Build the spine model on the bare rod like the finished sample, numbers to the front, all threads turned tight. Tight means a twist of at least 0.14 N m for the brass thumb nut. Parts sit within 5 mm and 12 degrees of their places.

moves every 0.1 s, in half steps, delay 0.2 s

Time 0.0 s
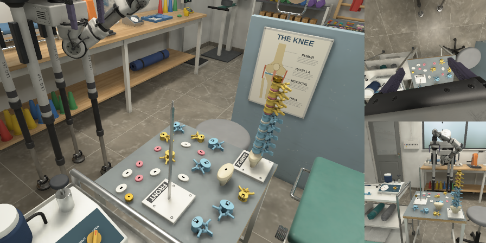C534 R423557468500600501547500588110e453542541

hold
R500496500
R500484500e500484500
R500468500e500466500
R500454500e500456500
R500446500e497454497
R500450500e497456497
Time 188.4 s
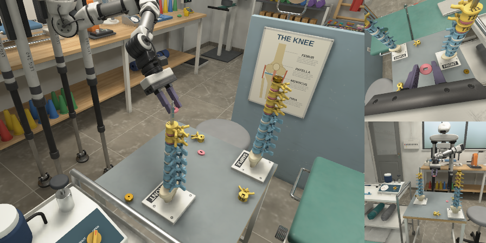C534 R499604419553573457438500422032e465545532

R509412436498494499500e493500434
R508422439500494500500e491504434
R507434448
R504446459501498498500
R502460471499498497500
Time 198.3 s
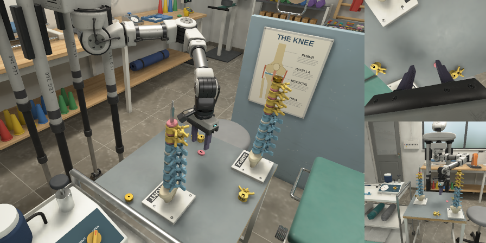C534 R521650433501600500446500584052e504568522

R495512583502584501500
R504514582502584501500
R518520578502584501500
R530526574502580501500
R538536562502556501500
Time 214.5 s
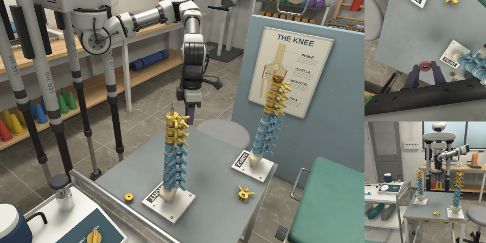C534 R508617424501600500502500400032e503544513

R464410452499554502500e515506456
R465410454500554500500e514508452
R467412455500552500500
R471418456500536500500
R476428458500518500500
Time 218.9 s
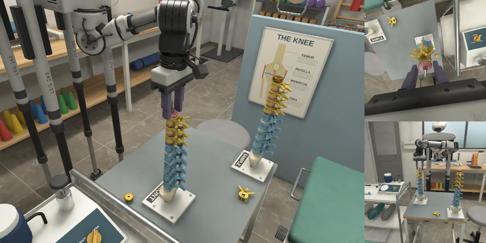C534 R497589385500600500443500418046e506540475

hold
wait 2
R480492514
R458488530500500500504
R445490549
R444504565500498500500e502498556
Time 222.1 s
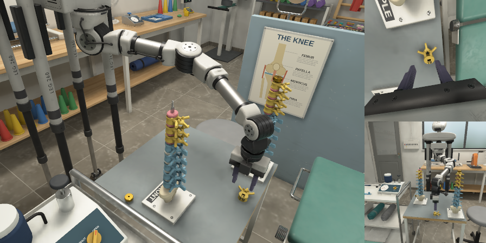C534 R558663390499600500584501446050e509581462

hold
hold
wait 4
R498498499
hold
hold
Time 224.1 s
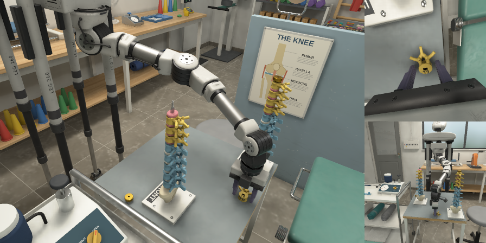C534 R559673389500600500584500446050e507587458

hold
hold
hold
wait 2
R500476500500500500493
R496450501500500500504
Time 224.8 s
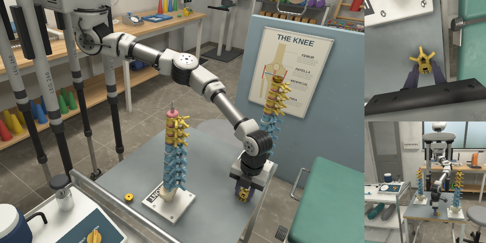C534 R559673389500600500584500446032e507587458

R484424505500504500500
R468414512500512500500
R459408515500530500500
R452406517502544501500
R447406518501552503500
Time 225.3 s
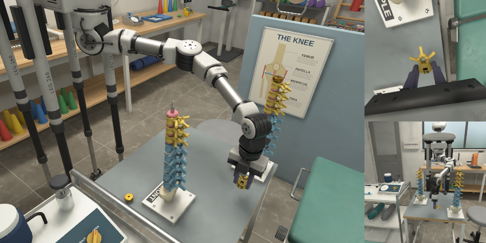C534 R553654391501600500578499437032e511574469

R447408518501554503500
R447410518501554503500
R444410517502552501500
R444410517500552500500
R442410516499554502500
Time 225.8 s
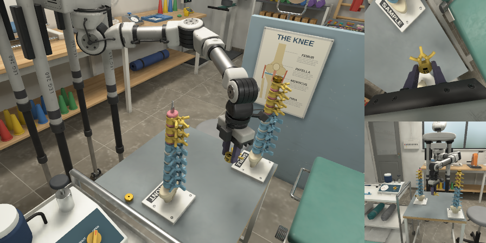C534 R539630396501600500541500409032e511559482

R442410516501554503500
R440410513501554503500e491464526
R440412513500554500500
R438414515500552500500
R436414514502552501500
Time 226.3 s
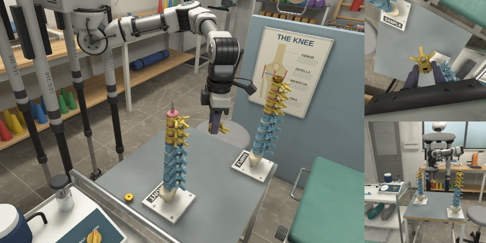C534 R524606401501600500492500400032e508547491

R435416511501552503500
R433418511499552502500
R432422508499548502500
R431432504502532501500
R437444499502514501500
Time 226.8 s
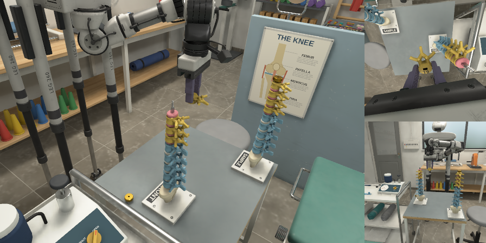C534 R506584404500600499448500415032e505538495

R448466493
R462484489
R480496491
R493500496
hold
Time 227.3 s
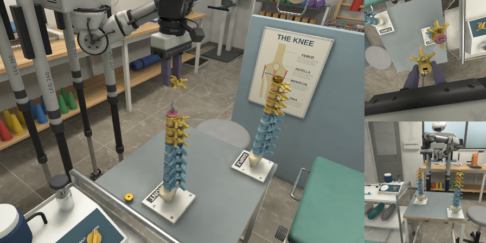C534 R494575403500600500442501418032e503532492

hold
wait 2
R510500472
R518498443
R515500431
R511500436
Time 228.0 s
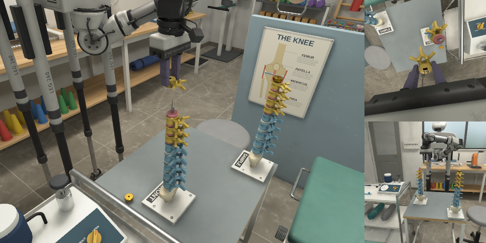C534 R495575399500600500443500418032e503532486

R504500451
R499502466
R496504480
R497506490
R499508496
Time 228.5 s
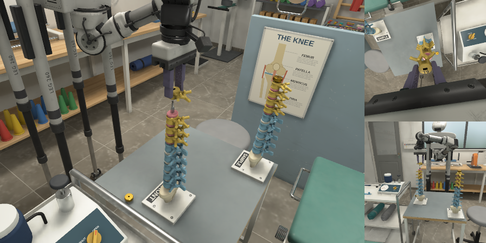C534 R497576386500600501443500418032e503533475

R500510500
R500512500
R500512500
R500508500
hold
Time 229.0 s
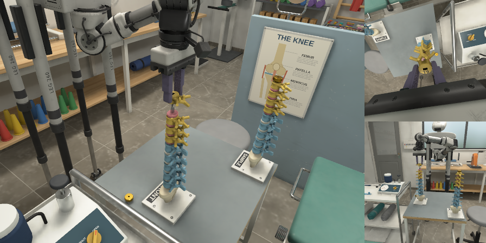C534 R497578385500600500443500418032e503534474

hold
hold
R498516499
R500532500
R500534500
R500530500500498500514
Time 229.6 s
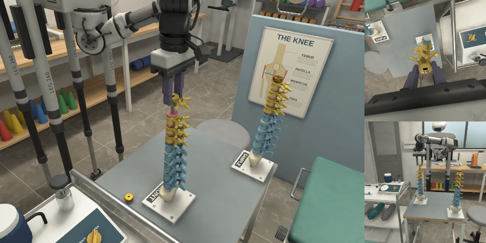C534 R496580385500600500442500418032e503534474

R500522500
hold
hold
hold
hold
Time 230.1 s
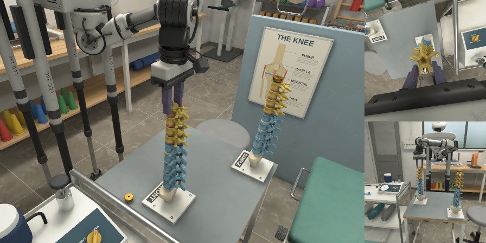C534 R496586385500600500443500418046e504537475

hold
hold
R480492514
R457488527e499494521
R436502537500502500500
R428524539500508500500e508516526
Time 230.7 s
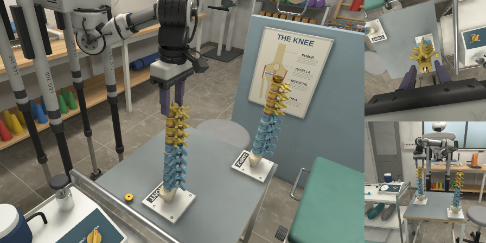C534 R495585386500600500443500418046e504536476

R433550530500536500500e517540512
R443568518502566501500
R449580512502582501500
R452582509502586501500
R458584505500586500500
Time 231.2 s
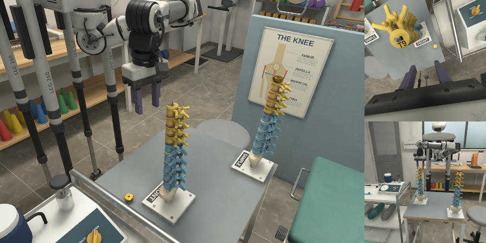C534 R477596395501600500419501441046e508545480

R461586502500586500500
R465588498500586500500
R468588493502586501500
R476588490502586501500
R482590485500586500500
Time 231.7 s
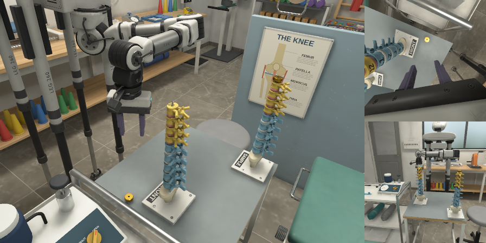C534 R466619395500600500401500517046e511560474

R489590482500584500500e500558475
R493590477500586500500
R498590474500586500500
R503590473500582500500
R506586477500564500500
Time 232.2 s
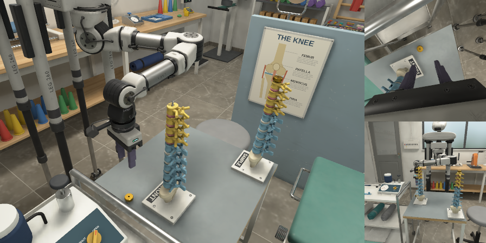C534 R462643391500600500443500582046e510574466

R505580480498544499500
R505564487498522499500
R503548492
R501526498
hold
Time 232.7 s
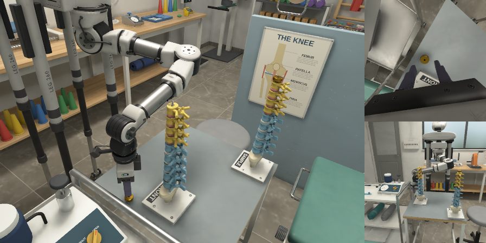C534 R463663385500600500483500599046e508582461

hold
hold
R500518500
R497538501
R497540501
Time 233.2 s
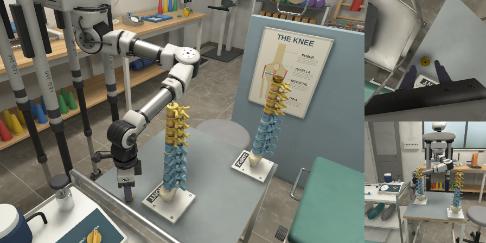C534 R463667385500600500483500598046e508583461

R498528499
R500514500
hold
hold
R500500500500500500478
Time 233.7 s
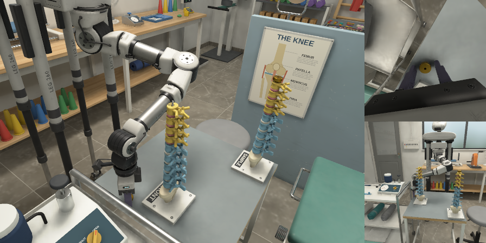C534 R463673385500600500483500598046e507587460

hold
hold
hold
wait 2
R500500500500500500494
hold
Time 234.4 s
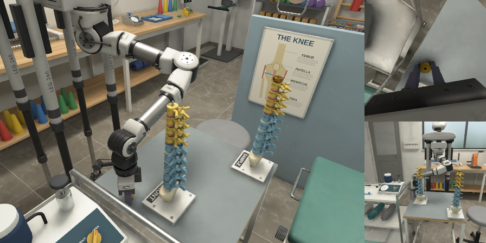C534 R463673385500600500483500598028e507587460

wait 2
R500474500500498500500
R499444502500494500500
R496418507500482500500
R490404511500470500500
R486394516500464500500
R485392520500464500500e508454520
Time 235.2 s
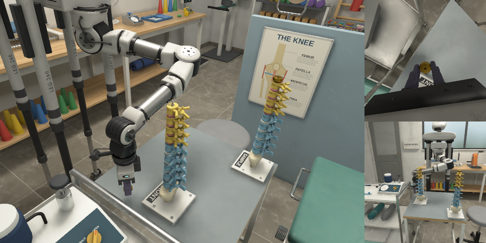C534 R462658387500600500470500595028e509579462

R484392522501462503500e506458519
R486392523501462503500
R491392520500462500500
R497392516500464500500
R505392510502462501500
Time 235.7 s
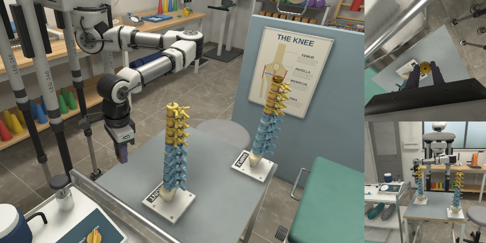C534 R459628392500600499439501580028e510565468

R511390504502462501500
R520390498500462500500
R527392496500464500500
R532396494500464500500
R539400490500462500500
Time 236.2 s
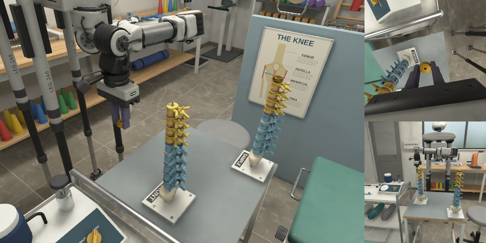C534 R463599394500600500416500554028e508549471

R548402489500462500500
R558408490500462500500e489462509
R573422491500464500500e490470511
R585442491500464500500
R589474493500466500500
